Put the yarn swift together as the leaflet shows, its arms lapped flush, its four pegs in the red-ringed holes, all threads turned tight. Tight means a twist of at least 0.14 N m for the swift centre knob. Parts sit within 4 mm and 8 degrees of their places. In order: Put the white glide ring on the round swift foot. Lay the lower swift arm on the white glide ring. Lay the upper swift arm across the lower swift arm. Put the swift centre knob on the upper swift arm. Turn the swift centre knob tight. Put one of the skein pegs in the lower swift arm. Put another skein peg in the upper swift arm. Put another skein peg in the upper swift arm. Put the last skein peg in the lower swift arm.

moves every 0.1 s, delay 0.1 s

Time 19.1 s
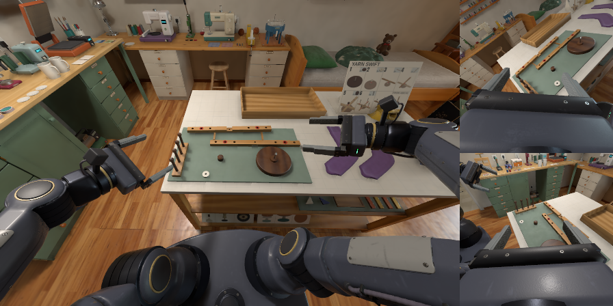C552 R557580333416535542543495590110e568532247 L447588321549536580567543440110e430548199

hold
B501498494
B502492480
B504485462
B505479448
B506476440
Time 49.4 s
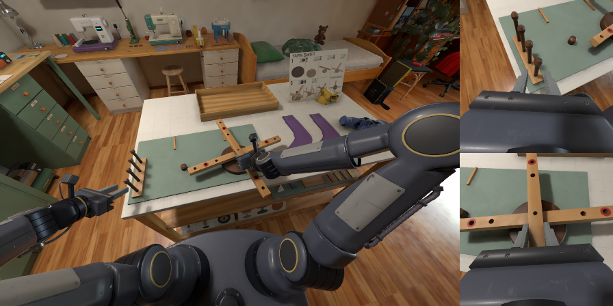C552 R512638356468567567590500543030e579542291 L400632313519566573597500475034e424535231

R501502499
hold
hold
hold
R500501499
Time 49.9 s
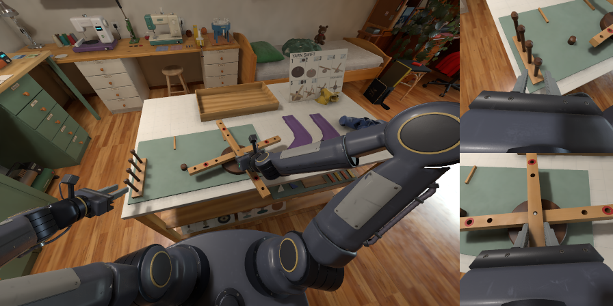C552 R513639357468567567590500543030e579543293 L400632313519566573597500475034e424535231

R500503499
R501505499
R501505500500500501500
hold
hold
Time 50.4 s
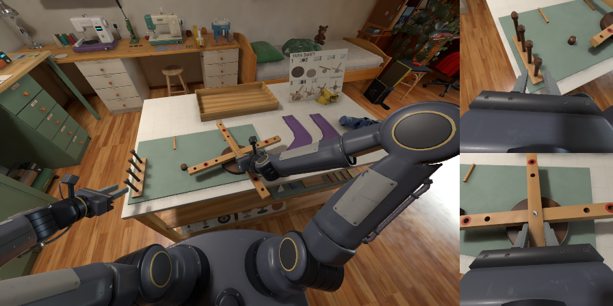C552 R513642357468567567590501543030e580545295 L400632313518566573597500475034e424535231

hold
R500502499
R500505499501500499520
R500504499
R501501499500500500500
hold
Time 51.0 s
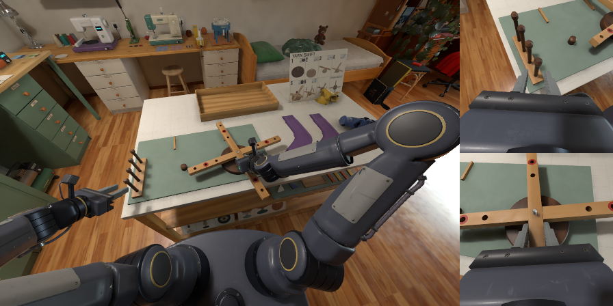C552 R512643357469567568590500543031e580546298 L400632313518566573597500475034e424535231

hold
hold
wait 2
R501489496
R501479493500500500496
R494477491497498498500
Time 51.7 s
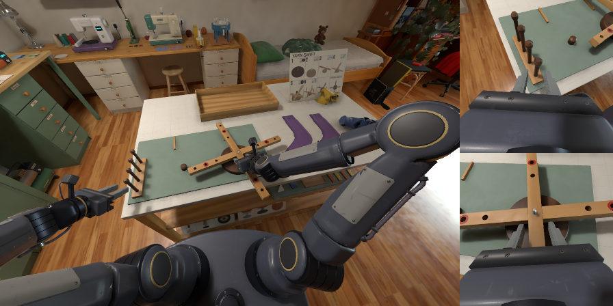C552 R513642356468567567590500543050e580545295 L400632313518566573597500475034e424535231

R485480492495496497500
R476484494493495497500
R469492496491494495500
R462499497490493494500
R456504497488491493500
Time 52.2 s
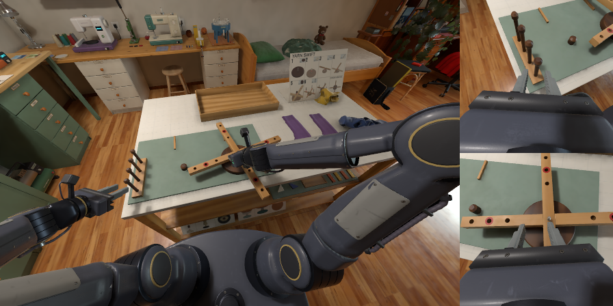C552 R504633353468575558587500549046e572538287 L400632313518566573597500475034e424535232

R453505497487490492500
R450504496486490491500
R448503496486490490500
R448502496487489490500
R450502496488489490500
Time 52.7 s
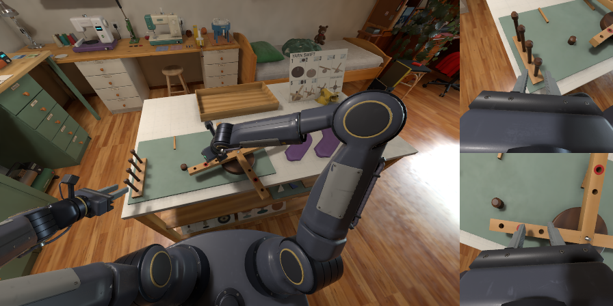C552 R478635352473590533578500563046e559547308 L400632313518566573597500475034e424535231

R451502497489490489500
R451502497489490488500
R457506498490490488500
R463511498491490489500
R478514498493493491500
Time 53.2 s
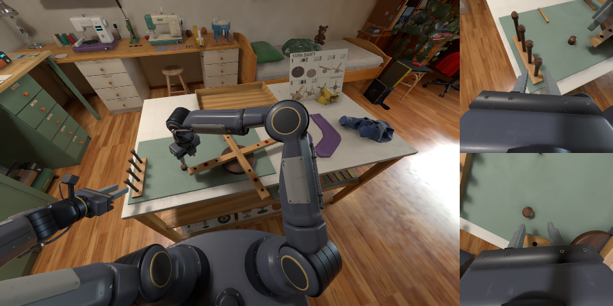C552 R452637350490599509564500577046e531563322 L400632313518566573597500475034e424535231

R491516498495495493500
R499512499
R501505500499499499500
hold
hold
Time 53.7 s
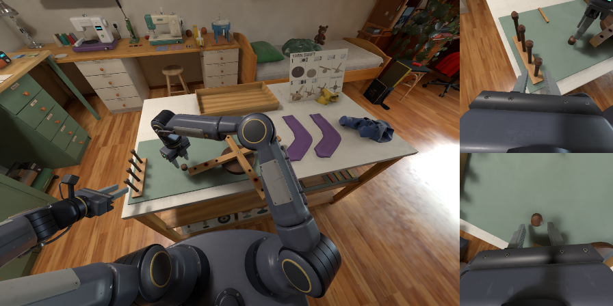C552 R446644350500600500557500582046e519572324 L400632313519566573597500475034e424535231

R501506500501500501500
R501514500
R501519500501500500500
R501519499
R501516499
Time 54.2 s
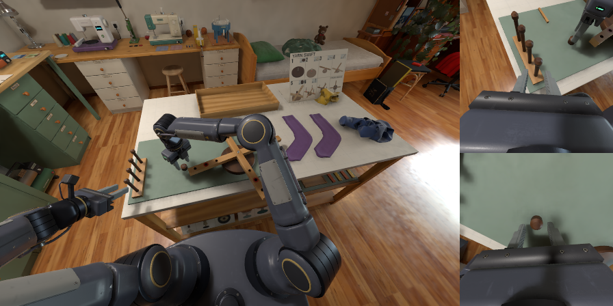C552 R446649350500600500557500582046e519574325 L400632313519566573597500475034e424535231

R501513499
R501508499
hold
hold
R501498499500500500460
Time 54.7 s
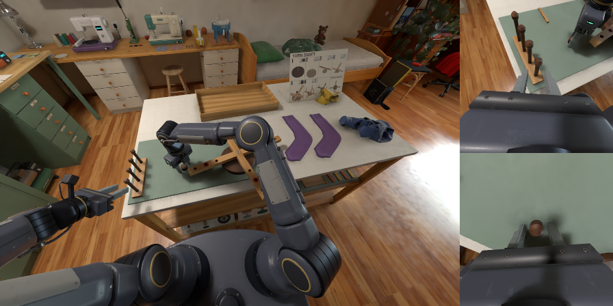C552 R446655350500600501557500582046e518576326 L400632313519566573597500475034e424535231

R501498499500500500460
R500499500500500500460
R500499500500500500464
R501500499
hold
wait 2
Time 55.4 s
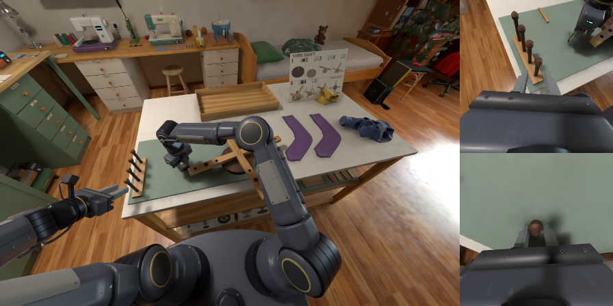C552 R446655350500600500557500582029e518576326 L400632313519566573597500475034e424535231

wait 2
R503489499500499500500
R507478500500498500500
R519469502500494501500
R533466503500489500500
R542466504500486500500
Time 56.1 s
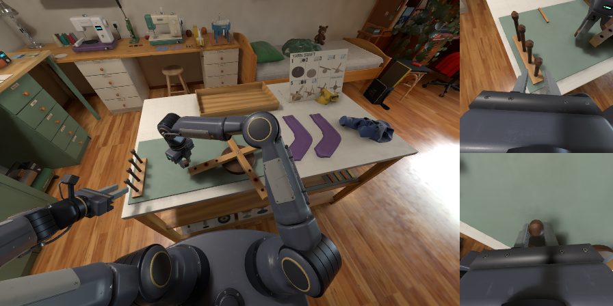C552 R452645351500600501551500586029e523572326 L400632313519566573597500475034e424535231

R545470504500486500500
R548477504500486500500
R553484505500485499500
R555492505500485499500
R555498505500485500500
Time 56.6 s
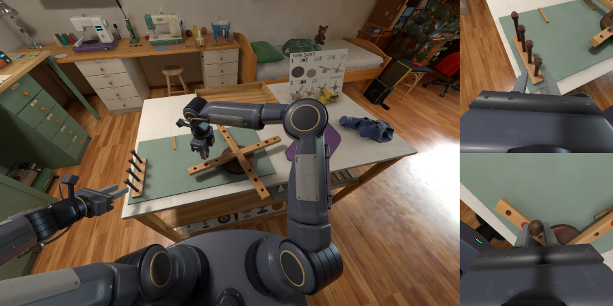C552 R476633353500600501527499596029e546562324 L400632313519566573597500475034e424535231

R556501505500485500500
R555501505500486500500
R553501505500487499500
R549501504500488499500
R538501503499490500500
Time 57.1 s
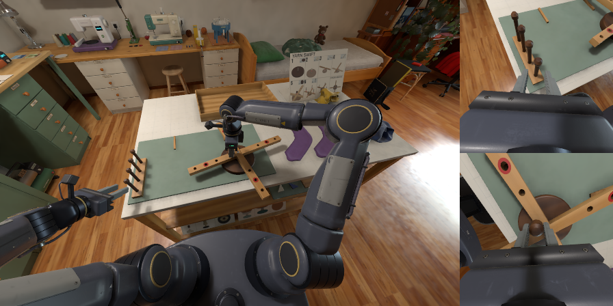C552 R504634357499600501501499600029e569558318 L400632313519566573597500475034e424535231

R525500502499493500500
R514500501
hold
R502500499501500500500
hold
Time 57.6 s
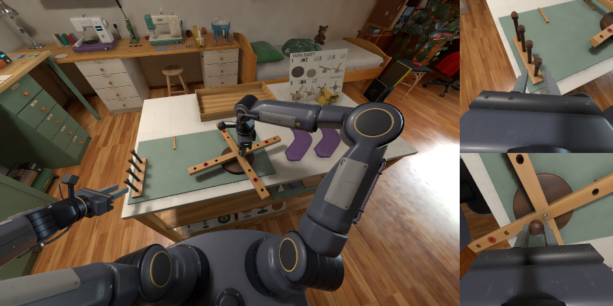C552 R514634357499600500493500600029e577558314 L400632313519566573597500475034e424535231

hold
hold
R493500507
R488502514499500500500
R489504513
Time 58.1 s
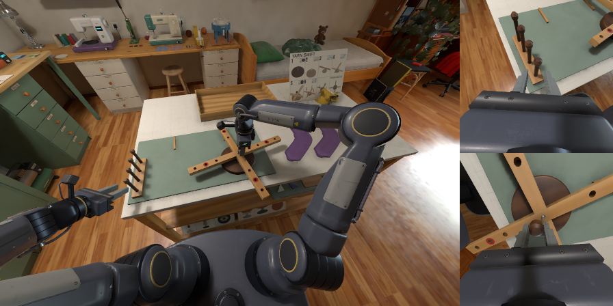C552 R512635360499600501493499600029e576558315 L400632313518566573597500475034e424535231

R494506507
R498507502
R500508500
hold
hold
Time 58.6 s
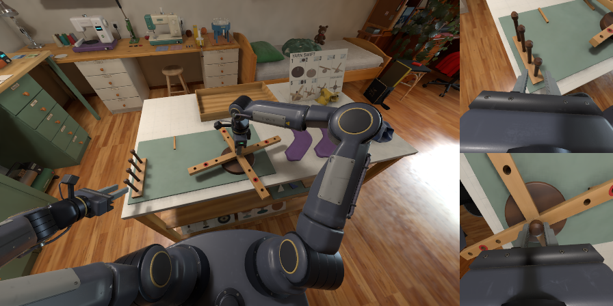C552 R510638363500600500493500600029e573562319 L400632313518566573597500475034e424535231

hold
R500501499500521500500
R500501499500543500500
R500501499500553500500
R500501499500553500500
